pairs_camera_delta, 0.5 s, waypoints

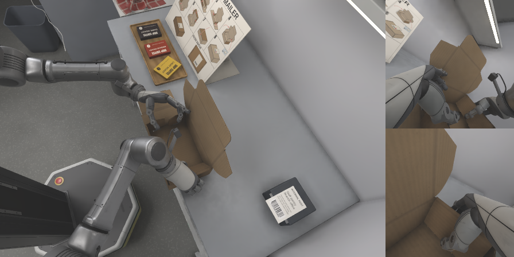R -5 162 800, 13 19 97, 68 70 -22, 47, tips 13 17 134, 25 84 135, 7 75 135, -12 73 131. L -90 -23 813, 36 91 -18, -93 36 -5, 84, tips 12 -12 134, 27 -133 125, 7 -91 135, -8 -94 131. Base. Camera 1622, 10 -41 -90

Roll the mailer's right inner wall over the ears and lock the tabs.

R: position x=+4 y=+8 z=+6 rotation rx=-1.4 ry=+1.5 rz=-0.9 grip=-5 thumb thumb_x=+0 thumb_y=+1 thumb_z=+0 index index_x=+0 index_y=+0 index_z=+0 middle middle_x=+0 middle_y=-8 middle_z=+0 ring ring_x=+0 ring_y=-10 ring_z=+0 | L: position x=-1 y=+2 z=+5 rotation rx=-0.8 ry=-0.7 rz=+0.1 grip=+4 thumb thumb_x=+0 thumb_y=+3 thumb_z=+0 index index_x=+0 index_y=-3 index_z=-2 middle middle_x=+0 middle_y=+0 middle_z=+0 ring ring_x=-3 ring_y=+3 ring_z=+0 | base forward=+0 left=+0 turn_left=+0.0
